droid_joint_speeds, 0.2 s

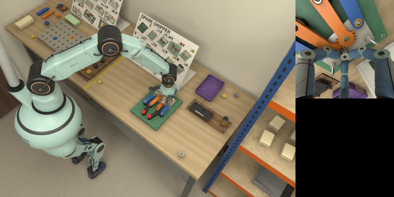R joints 43 50 81 18 43 -75, 434 -389 34, 10 8 -99, 94 31 12, 20, tips 0 -18 132, 16 9 132, -15 8 132. Torso joints 286. Base. Camera -306 -857 1322, 43 35 -83, 64 -77 0

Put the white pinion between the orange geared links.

[0.00, 0.00, 0.00, 0.00, 0.00, 0.00, 0.96, 0.000, -0.010, 0.008, 0.028, 0.017, 0.021, -0.021, 0.011, 0.015, 0.000, 0.000, 0.000, 0.00]
